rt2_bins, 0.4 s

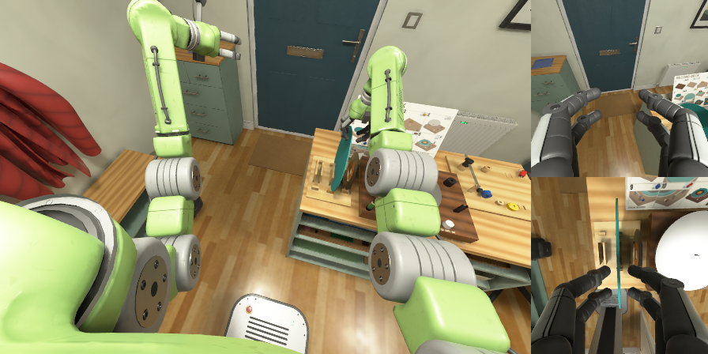R 721 -145 304, 9 0 -100, -2 -100 0, 23, tips 18 -20 147, 18 20 146, -18 20 147, -18 -20 146. L 722 302 547, 87 -20 -45, -22 -97 0, 52, tips 18 34 146, 18 -34 147, -18 -35 147, -18 35 147. Base. Head 15 54. Camera 107 20 807, 57 15 -81, 26 -97 0

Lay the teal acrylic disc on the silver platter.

0 129 128 116 128 128 128 207 128 128 128 128 128 128 128 128 128 128 128 128 128 128 128 128 128 128 149 128 128 128 128 128 128 128 128 128 128 128 128 128 128 128 128 128
